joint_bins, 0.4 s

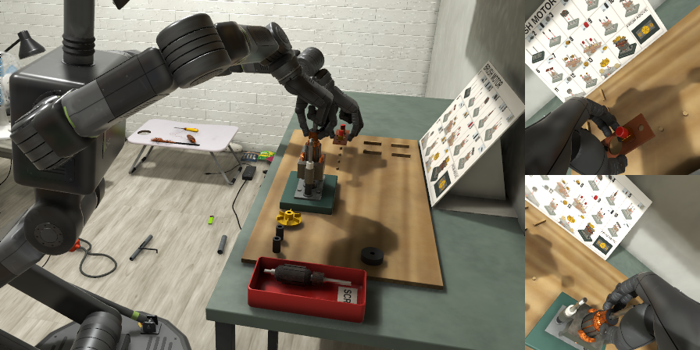R joints 131 10 -110 88 -96 76 -91, 563 8 176, 1 0 -100, 98 -19 1, 16, tips 15 30 124, 24 60 125, 6 62 125, -10 43 56, -22 42 51. L joints 95 46 -81 78 71 -60 24, 669 266 68, 3 -1 -100, -98 19 -3, 33, tips 14 -21 124, 24 -68 126, 6 -69 124, -10 -43 56, -22 -42 51. Torso joints 192. Base. Camera 452 -1085 601, 0 90 -44, 100 1 2

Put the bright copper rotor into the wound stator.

125 128 126 130 125 126 132 4 128 128 128 128 128 128 128 128 128 128 128 128 128 128 128 128 128 128 128 128 128 128 47 128 128 128 128 128 128 128 128 128 128 128 128 128 128 128 128 128 128 128
